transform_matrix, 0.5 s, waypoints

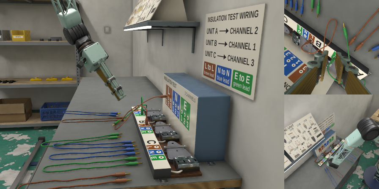R 671 511 134, 55 -27 -79, -23 86 -45, 21. Base. Camera 620 -579 404, 14 96 -24, 99 -14 1
matrix: -0.802 -0.225 0.553 0.671 -0.429 0.862 -0.270 0.511 -0.416 -0.454 -0.788 0.134; gripper: 0.021
base: 0.000 0.000 0.000

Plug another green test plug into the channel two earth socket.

matrix: -0.765 -0.531 0.366 0.656 -0.641 0.567 -0.517 0.518 0.067 -0.630 -0.774 0.123
